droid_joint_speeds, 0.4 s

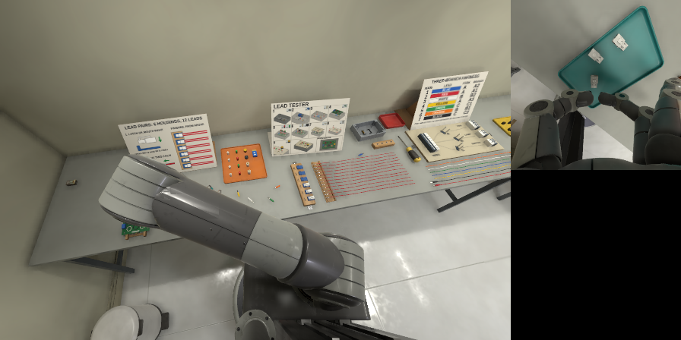R joints -76 60 -22 103 33 28 52, 353 427 62, 6 -3 -100, 84 -53 7, 7, tips 0 -16 158, 30 119 162, 0 14 160, -30 124 157. Torso joints 912. Base. Camera 8 157 987, 53 0 -85, 1 -100 0

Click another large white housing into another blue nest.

[0.06, 0.20, 0.07, -0.15, 0.06, -0.08, 0.01, 0.95, 0.000, 0.000, 0.000, 0.000, 0.000, 0.000, 0.000, 0.000, 0.000, 0.000, 0.000, 0.000, 0.001, 0.000, 0.000, 0.000]
